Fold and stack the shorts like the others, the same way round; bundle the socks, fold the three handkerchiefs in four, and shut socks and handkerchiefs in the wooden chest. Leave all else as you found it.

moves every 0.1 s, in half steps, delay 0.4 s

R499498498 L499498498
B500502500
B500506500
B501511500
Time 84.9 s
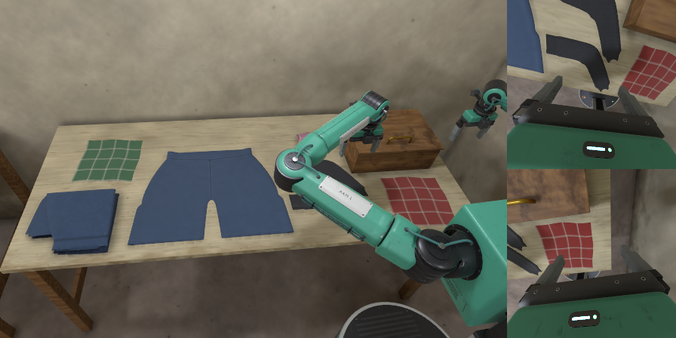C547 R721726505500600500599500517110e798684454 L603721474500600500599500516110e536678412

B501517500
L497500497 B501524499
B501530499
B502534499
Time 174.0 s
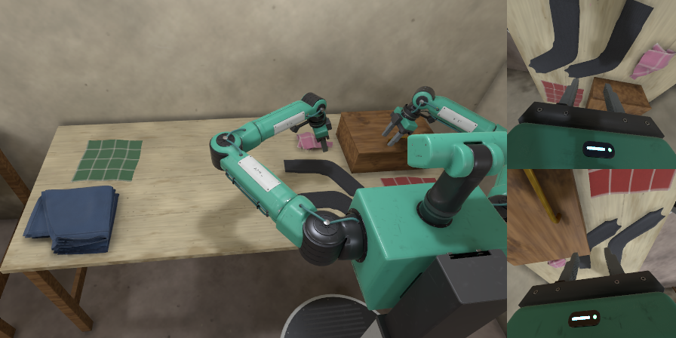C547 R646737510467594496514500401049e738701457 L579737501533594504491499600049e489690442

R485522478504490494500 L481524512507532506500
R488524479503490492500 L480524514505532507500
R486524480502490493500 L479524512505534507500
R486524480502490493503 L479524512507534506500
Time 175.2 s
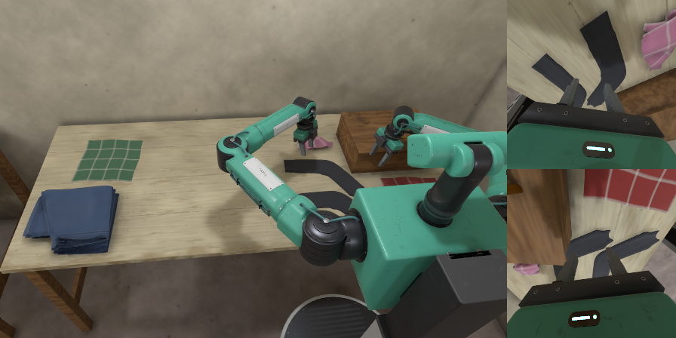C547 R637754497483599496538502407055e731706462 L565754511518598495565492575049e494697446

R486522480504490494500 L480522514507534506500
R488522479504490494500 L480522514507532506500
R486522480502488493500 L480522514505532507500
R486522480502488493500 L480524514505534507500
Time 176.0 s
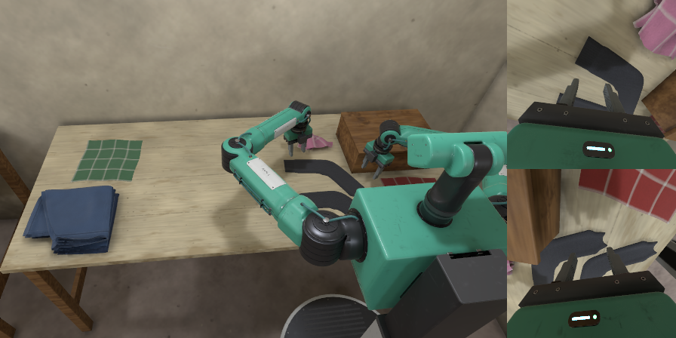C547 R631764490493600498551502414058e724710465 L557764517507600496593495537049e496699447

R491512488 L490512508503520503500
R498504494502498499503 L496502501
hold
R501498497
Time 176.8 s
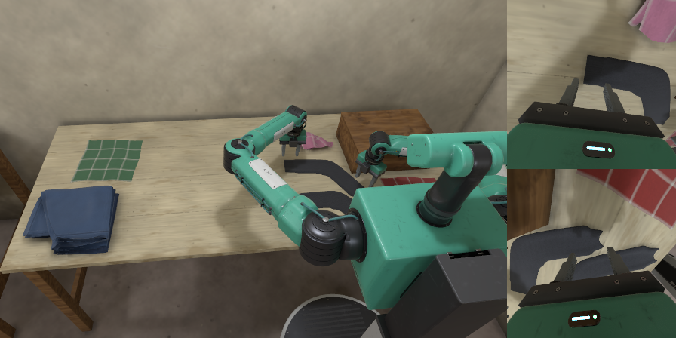C547 R627772484500600501560500420061e719713467 L551772522500600500600500503049e498701448

R500498500
L502498499
R500500500
hold
R501498497
R501502497 L499502498
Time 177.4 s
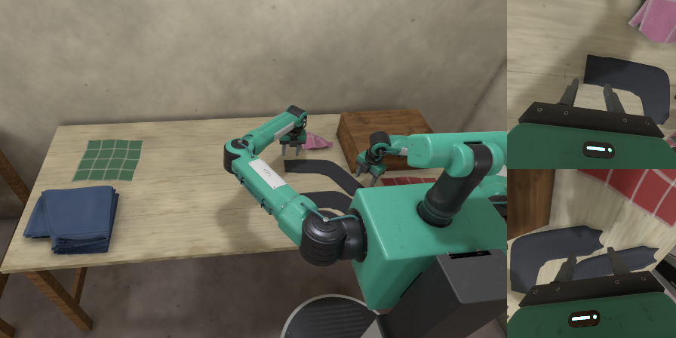C547 R627772485500600501560500420061e718713467 L551772522500600500600500503049e498701448

R502520495 L497520499
R502542495 L498540501
R502548495 L499548503
R502546495 L499546503e515518505
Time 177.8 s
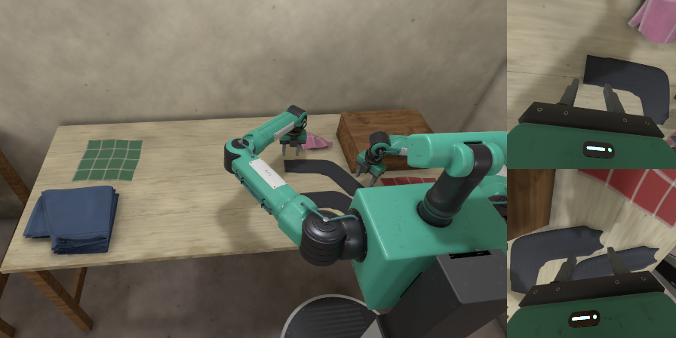C547 R627772485500600501560501420061e719713467 L551772522500600500600500503049e498701448

R502538495 L498538501
R502532495 L499530498
R500526496 L501526497
R499522498 L499522498
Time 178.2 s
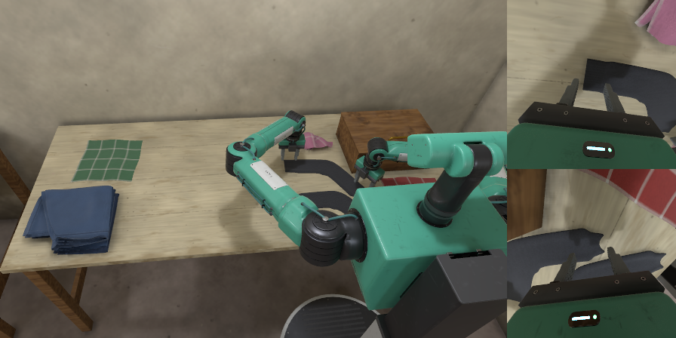C547 R627780484500600500560500420061e718716466 L551780523500600500600500503049e499705448

R499520498 L500518500
R499518498 L499516498
R501512497 L501512497
R502508499 L499508498
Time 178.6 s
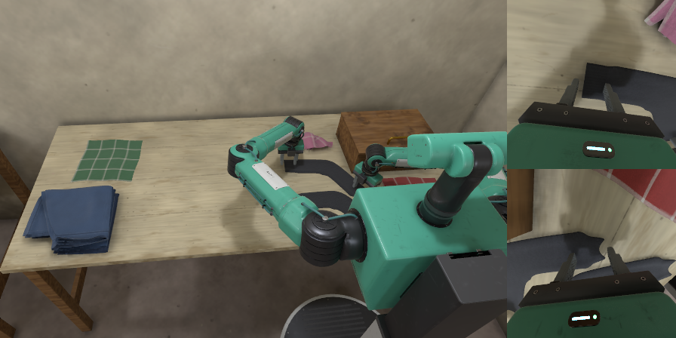C547 R628788484500600501560500420061e718720465 L551788523500600500600500503049e501708449

hold
hold
hold
R497504503497502499490 L504502499501500502494
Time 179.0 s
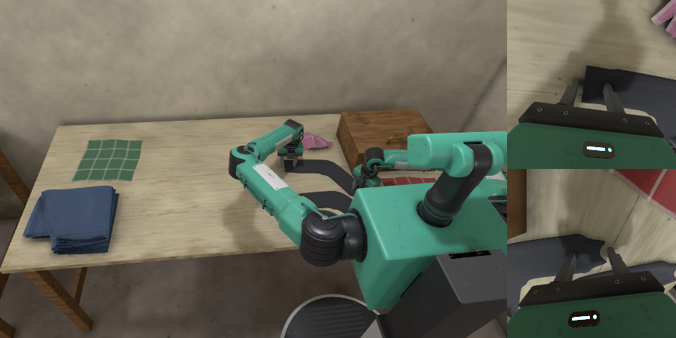C547 R627791484500600501560501420061e718722465 L551791524501600500600499503049e502710449

R494504507497502499482 L508502499501500502487
R493504509499500498500 L511504500
R495504508499500498490 L510504498500500500492
R495504508499500498490 L510504498
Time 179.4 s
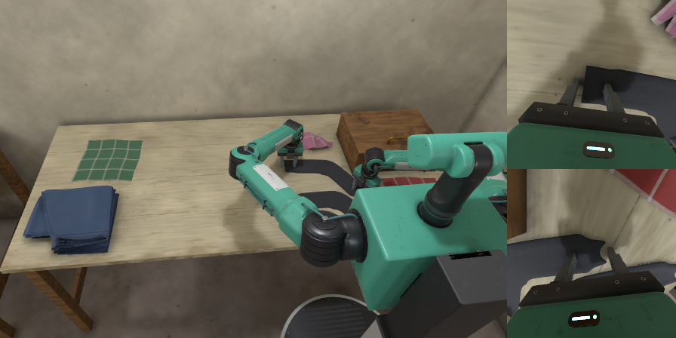C547 R627791484499600501560501420061e718722465 L551791524501600500600499503048e502710449

R496504506499500498493 L508504499498500501493
R496504506 L510504498
R496504506498500501490 L507504497501500502493
R496504506 L507504497
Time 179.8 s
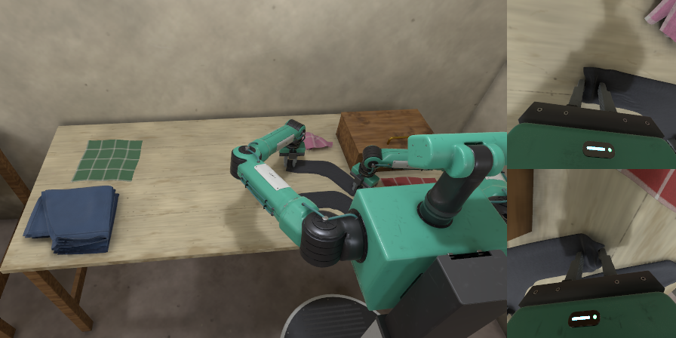C547 R626791486500600501560501420032e716722466 L553791524501600501600499503028e503710449

R497504503499500498493 L505504496500500500495
hold
R500504500500500500497 L501504497498500501497
R500504500500500500500
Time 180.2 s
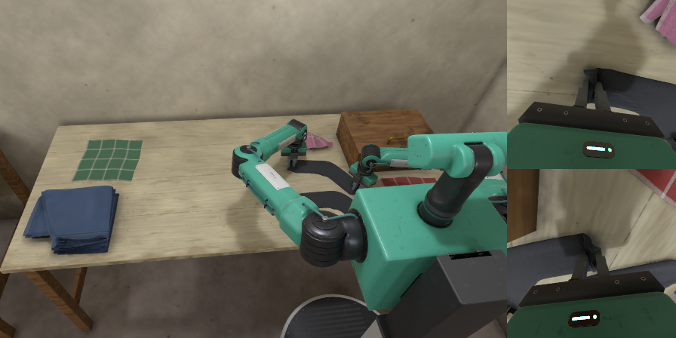C547 R625791487499600500560501420017e715722466 L554791524500600501600500503014e504710450

R500504500499500498504 L501504497500500500505
R500504500499500498495 L501504497500500500495
hold
L501504497
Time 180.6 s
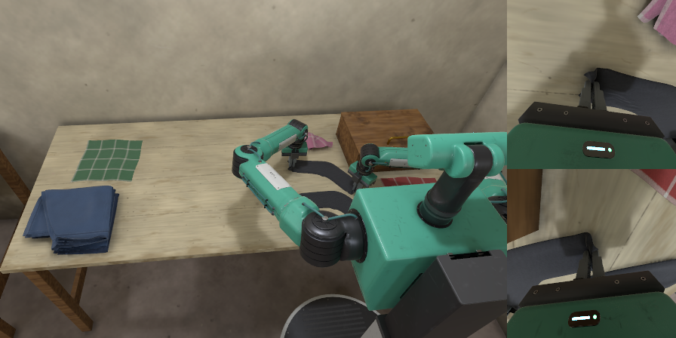C547 R624791488500600501560501420005e714722467 L555791524500600500600500503004e505710450

hold
hold
R501498497 L500498496
R501490497 L500490496
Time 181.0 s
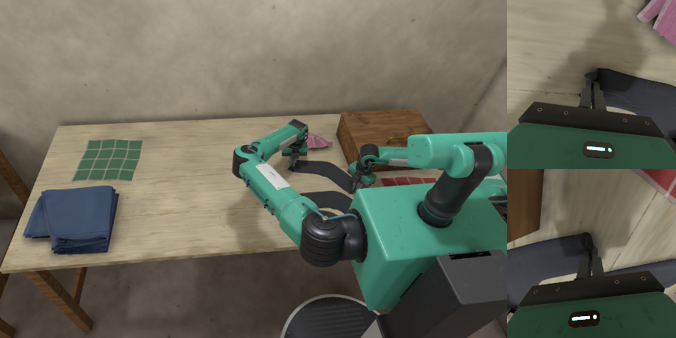C547 R624791488500600501560500420004e713722467 L555791524500600500600500503003e505710450

R501480497 L499480496
R501472497 L500472496
R500468496 L502468495
R500466496e502480506 L502466495
R500464496 L502462495
R500464494 L502462493
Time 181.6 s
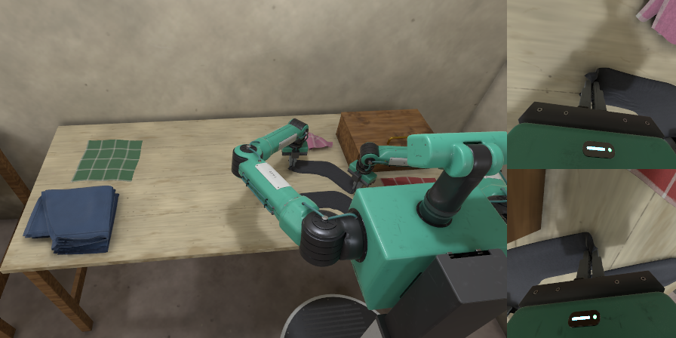C547 R624789488500600500560500420004e713721467 L555789524500600500600500503003e504709450

R500476496 L500476494
R499490498
hold
hold
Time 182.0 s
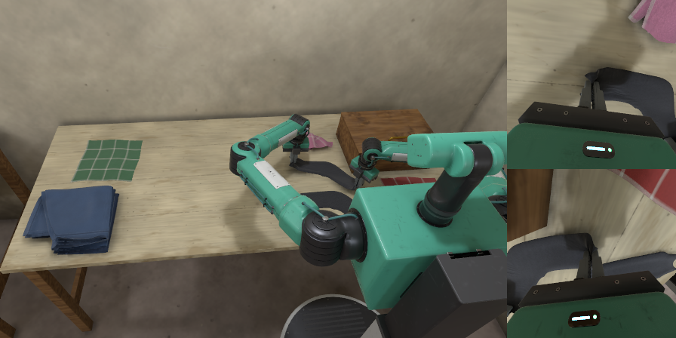C547 R624781488500600500560500420004e714716468 L556781523500600500600500503003e502705450

L501498497
R501498497
R502496493 L502494493
R505488479 L503486475
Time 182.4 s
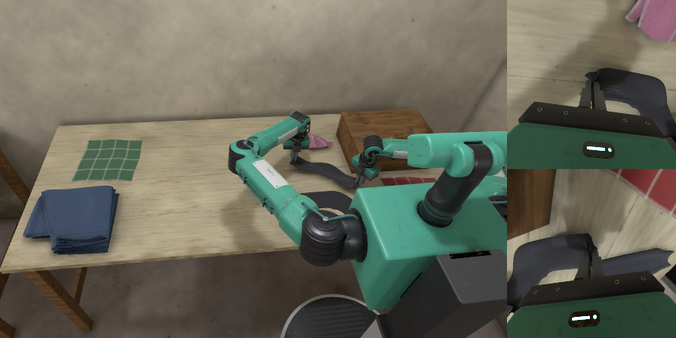C547 R624779488500600500560500420004e714716468 L556779522500600500600500503003e502704450

R506480466500498500500 L505480457500498500500
R507478461500496500500 L506478448500496500500
R508482460 L505482447500496500500
R508488460498498501500 L506488448
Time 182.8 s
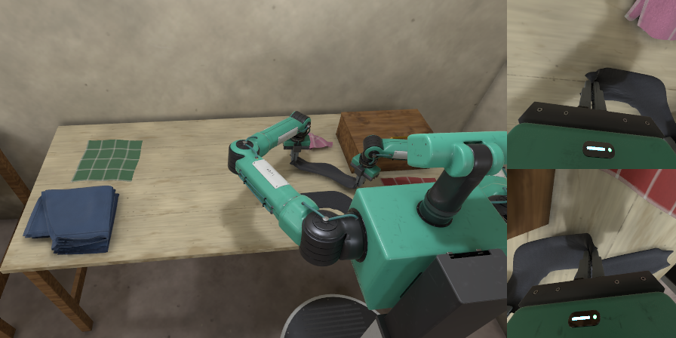C547 R624778486501600500560500420004e715715468 L556778520500600500600500504003e500703449

R507492461498496501500 L506492448500496500500
R506496459 L505494447
R507498457500496500500 L504498443498496501500
R509500456 L503500441498496501500
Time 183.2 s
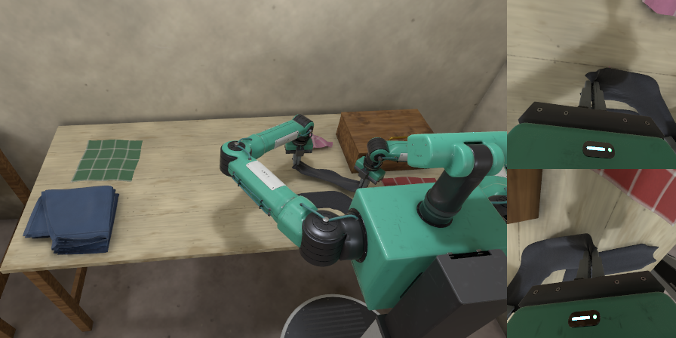C547 R626775479500600501562500421004e717715467 L557775511500600501600500506003e495702446

R507502457499496498500 L504502443
R507502457 L502502444500496500500
R505502457500496500500 L501502446
R506504459500496500500 L500502451500496500500
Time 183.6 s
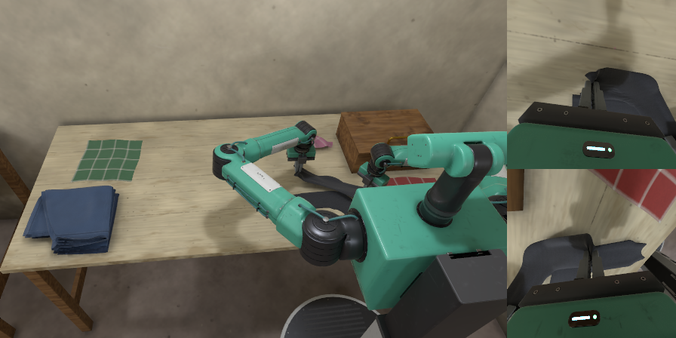C547 R627774469500600500564500423004e720715466 L559774498500600500600500509003e488701441

R505504464500496500500 L500504455
R506508466 L499508460498498501500
R505510468500498500500 L501510463498496501500
R504516471 L500514468
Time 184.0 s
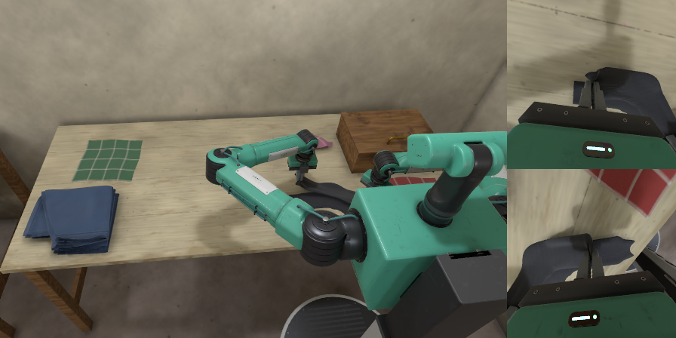C547 R628775461500600500566500425004e721716465 L559775488500600501599500511003e484702437

R502520471500498500500 L499520468500498500500e493504492
R502526471500496500500 L499526470500498500500
R503528475 L501526474
R502530478500498500500 L500530477500496500500
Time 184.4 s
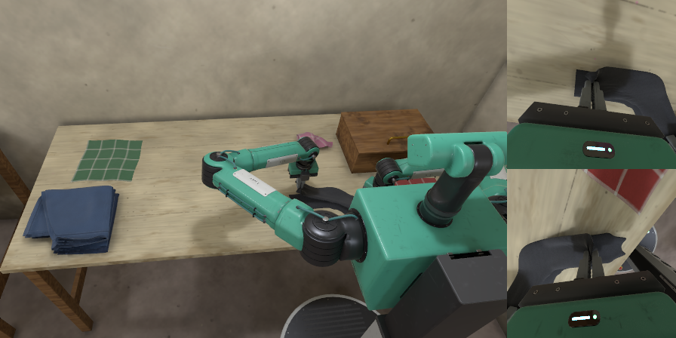C547 R629777454500600500567500426004e722719464 L559777479500600500599500513003e481703434

R501528480500498500500 L499528481
R499514487 L500516489
hold
R501500497
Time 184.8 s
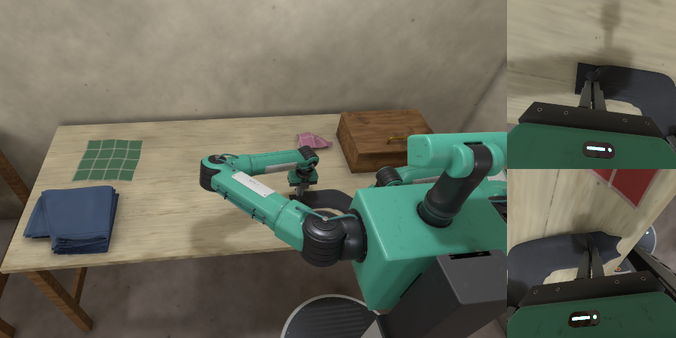C547 R630783449500600500569500427004e722722463 L559783474500600500599500514003e480705432

hold
hold
R504496494500500500511 L497498497500500500512
R509496490500502500526 L492498497500500500527
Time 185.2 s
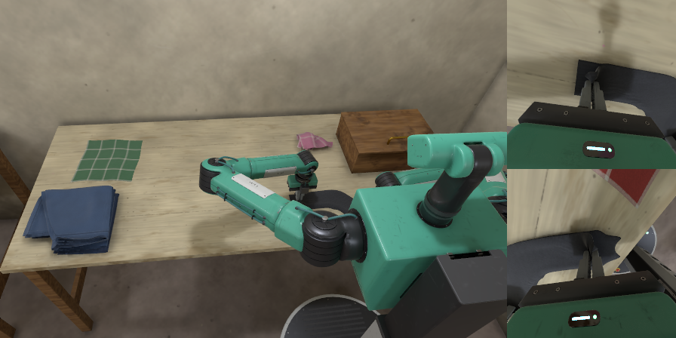C547 R630786447500600500569500428004e721725462 L559786472500600500599500515003e480707431

R510496488 L488498496
R508496488500502500515 L486498497502500499515
R509496490 L486498497
R509498490500502500507 L483498496500500500500
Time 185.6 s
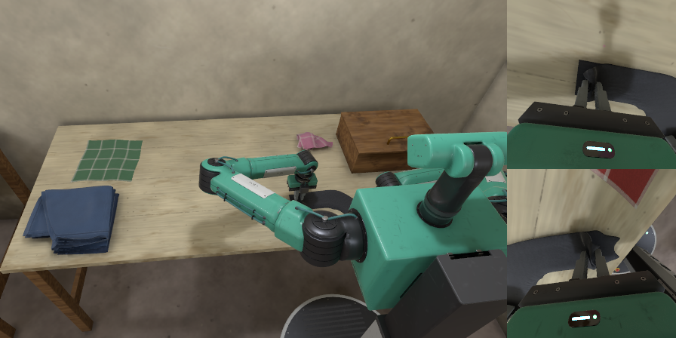C547 R631786446500600500569500427030e722725461 L558786472500600500599500515031e479707431

R509498490 L478494493
R508498488500500500508 L474486493500500500505
R506498489 L474480495
R506500489500500500508e503492501 L477476496
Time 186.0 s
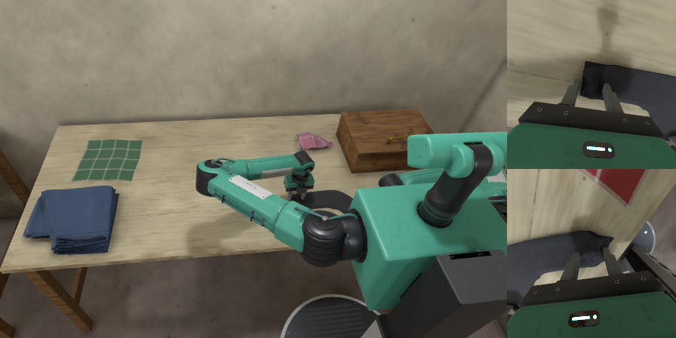C547 R632785444500600500568500427052e723725461 L555786471501600500599499515046e477706429

R505500492e503494501 L488472496500500496500
R505498496 L499468496502500493500
R503500497 L506466493503498490500
R503502497 L507464491502498489500
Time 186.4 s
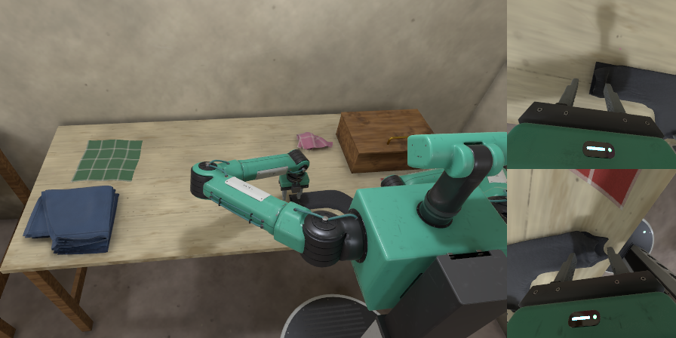C547 R634785442500600500568500426068e725724460 L549782470501600500599499515051e473704424

R501508497 L506462489502500489500
R501510497 L508458488502500489500
R501514497 L510454488500498489500
R502516499 L511450485500498489500
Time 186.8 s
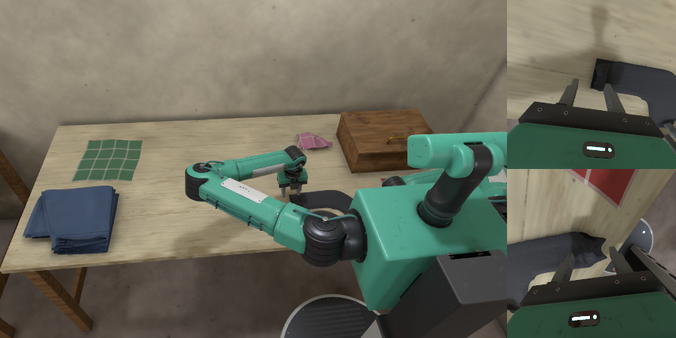C547 R635785441500600500568500426068e725724460 L549776469506600502598493516051e470702421

R500518500 L513448484502500489500
R499518498 L513450484503500490500e491480486
R501512497 L509468490
L505488496499500498500
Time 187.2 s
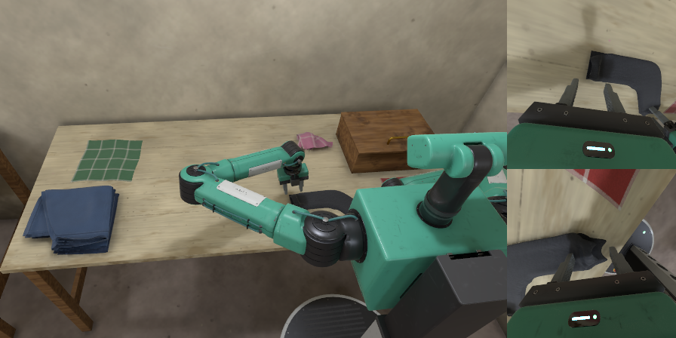C547 R635789441500600500568500426068e726726459 L551766467516599503597484517051e466699415

R502508499499500498500
hold
hold
hold
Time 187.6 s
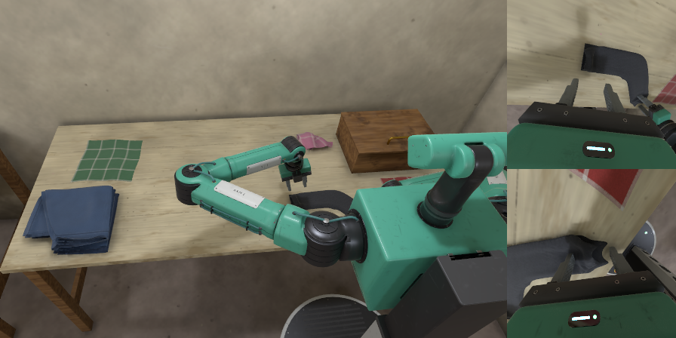C547 R634790441499600501567501426068e726727458 L553759465520598504596479517051e465696413

hold
R500506500500500500494
R499506503503500503488
R499508503504500505500
R499506503506500504491
R497506503
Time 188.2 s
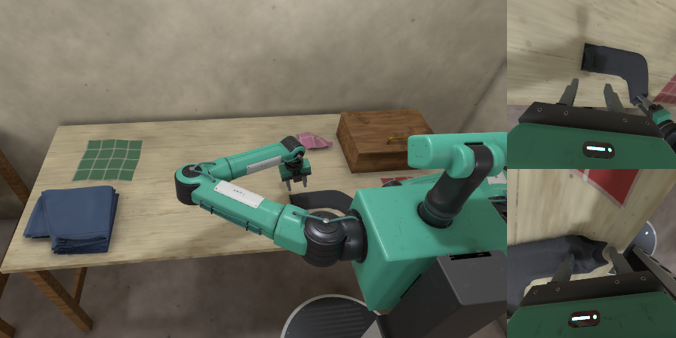C547 R634790441499600501567502426068e726727458 L553759465521598504596479517051e465696413

R495506504500500500490
R494506507
R496506506500500500491
R494506507
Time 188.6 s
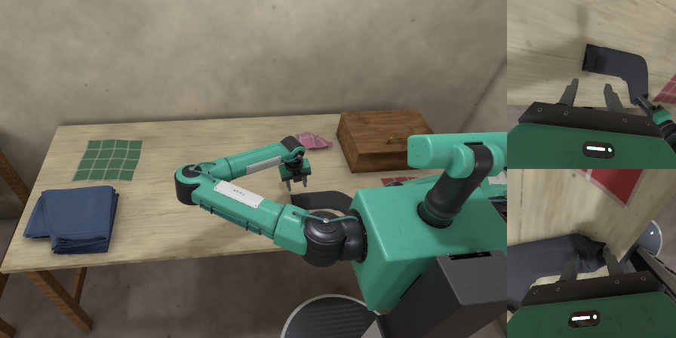C547 R634790442496600505567507426047e727727457 L553759465521598504596479517051e465696413

R496506506500500500490
R494508507
R496508506500500500491
R494508507
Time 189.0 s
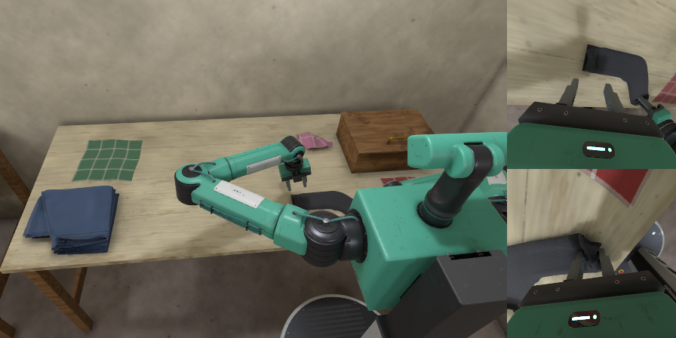C547 R633791444496600506567507426028e726727458 L553759465521598504596479517051e465696413

R498508505497500499495
R498508505
R497508503
R497502503
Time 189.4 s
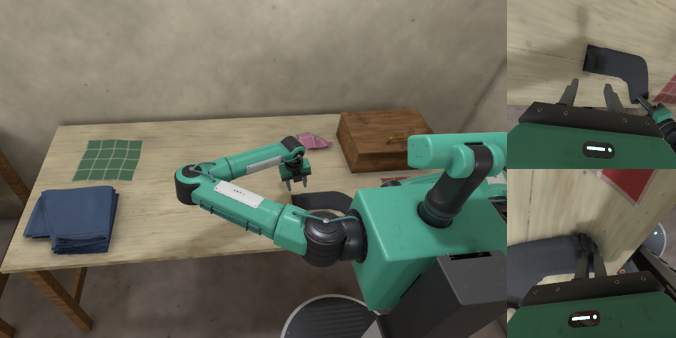C547 R631790445495600506567508427009e725727458 L553759465521598504596479517051e465696413

R499494503
R499484503499500498500
R497476503497500497500
R495472504496500495500
